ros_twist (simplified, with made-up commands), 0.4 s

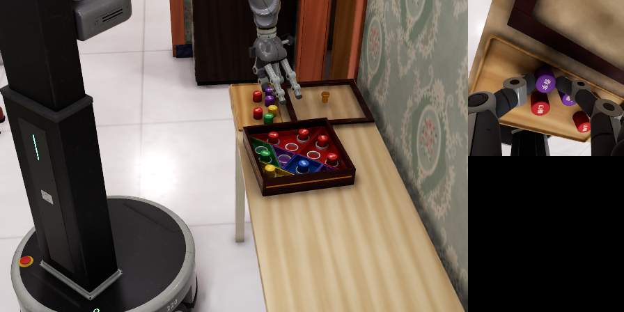R 551 -260 722, -5 -14 -99, -34 -93 15, 23, tips 0 -25 176, 30 115 165, 0 22 178, -30 115 164. Base. Camera -956 -1279 1814, 63 49 -60, 61 -79 0

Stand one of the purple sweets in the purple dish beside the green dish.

twist: {linear: {x: 0.000, y: -0.001, z: 0.005}, angular: {x: 0.00, y: 0.00, z: 0.00}}
gripper: {position: 0.009}
thumb: {thumb_x: 0.000, thumb_y: 0.000, thumb_z: 0.000}
index: {index_x: 0.000, index_y: -0.022, index_z: 0.015}
middle: {middle_x: 0.000, middle_y: 0.000, middle_z: 0.000}
ring: {ring_x: 0.000, ring_y: -0.024, ring_z: 0.014}
cmd_vel: {linear: {x: 0.000, y: 0.000}, angular: {z: 0.000}}
